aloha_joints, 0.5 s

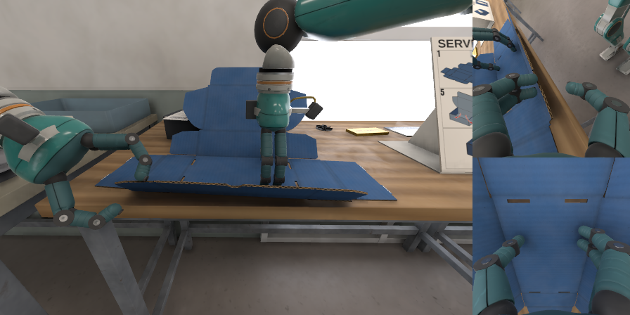R joints 101 44 -81 91 86 -79 -108, 512 -70 20, 0 0 -100, -100 4 0, 85, tips 0 -52 146, 12 50 147, -12 50 147. L joints 33 52 -12 114 -84 76 166, 405 141 37, -3 -77 -64, -65 50 -57, 40, tips 0 30 130, 12 -26 129, -12 -28 130. Torso joints 416. Base. Head -1 26. Camera 192 -2 198, 90 -1 -44, -2 -100 0
[0.583, 0.907, -0.207, 1.989, -1.472, 1.323, 2.904, 0.31, 0.000, 0.030, 0.130, 0.012, -0.026, 0.129, -0.012, -0.028, 0.130, 1.754, 0.769, -1.421, 1.597, 1.499, -1.379, -1.881, 0.68, 0.000, -0.052, 0.146, 0.012, 0.050, 0.147, -0.012, 0.050, 0.147, 0.416, 0.000, 0.000, 0.000, -0.017, 0.452]

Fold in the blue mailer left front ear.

[0.591, 0.906, -0.212, 1.986, -1.477, 1.326, 2.904, 0.33, 0.000, 0.029, 0.130, 0.012, -0.030, 0.132, -0.012, -0.027, 0.130, 1.738, 0.760, -1.429, 1.591, 1.478, -1.362, -1.877, 0.70, 0.000, -0.052, 0.146, 0.012, 0.053, 0.146, -0.012, 0.052, 0.147, 0.416, 0.000, 0.000, 0.000, -0.016, 0.451]
